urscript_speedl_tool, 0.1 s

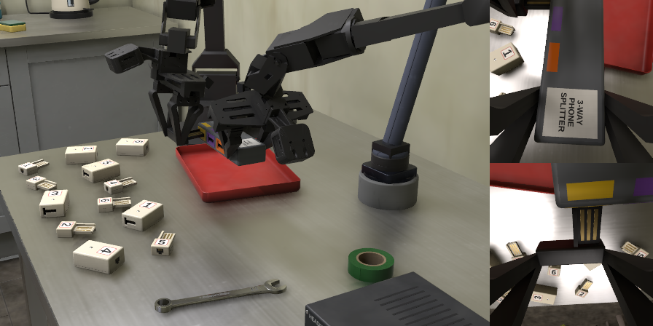R -121 333 1010, -12 99 -7, 46 -1 -89, 53. L -5 339 940, -27 84 47, 88 3 47, 47. Camera 1312, 0 36 93, 100 1 0

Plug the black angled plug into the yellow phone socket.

speedl(in_tool([0.012, 0.009, -0.002, 0.00, -0.01, -0.06]), a=5) # right
rq_move(69) # right
speedl(in_tool([-0.004, -0.015, -0.005, 0.00, 0.01, -0.08]), a=5) # left
rq_move(90) # left
